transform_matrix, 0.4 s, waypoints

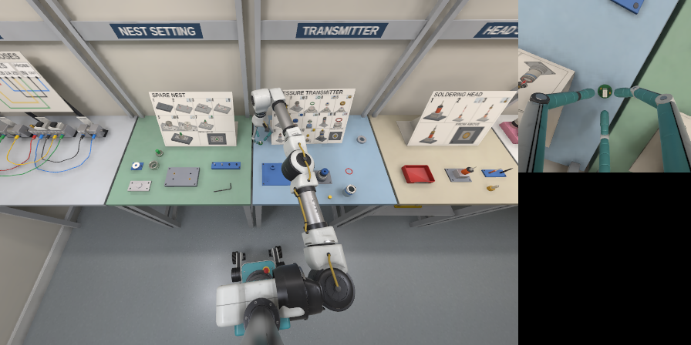R 785 -91 895, 0 0 -100, 21 98 0, 38, tips 0 -25 199, 22 12 200, -22 13 199. Base. Camera 134 -11 1774, 44 -5 -90, -11 -99 0
matrix: -0.978 0.208 0.000 0.785 0.208 0.978 0.000 -0.091 0.000 0.000 -1.000 0.895; gripper: 0.038; thumb: 0.000 -0.025 0.199; index: 0.022 0.012 0.200; middle: -0.022 0.013 0.199
base: 0.000 0.000 0.000

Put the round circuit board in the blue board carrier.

matrix: -0.973 0.231 -0.002 0.782 0.231 0.973 -0.006 -0.090 0.001 -0.006 -1.000 0.877; gripper: 0.024; thumb: 0.000 -0.018 0.199; index: 0.015 0.009 0.200; middle: -0.016 0.009 0.199
